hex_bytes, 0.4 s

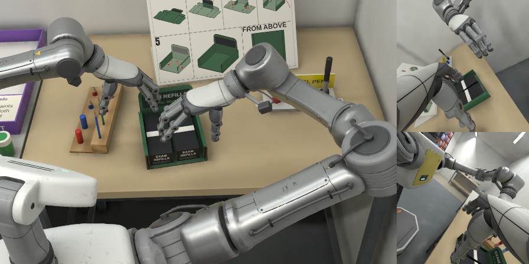R -46 934 937, -30 95 -6, -94 -31 -16, 104, tips 9 -10 133, 25 112 135, 7 113 135, -11 113 131. L -193 935 1037, 0 100 0, -98 0 -19, 104, tips 9 10 133, 25 -113 135, 7 -112 136, -12 -113 132. Base. Camera 1107, -2 70 71, 100 3 0

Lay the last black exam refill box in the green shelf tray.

done
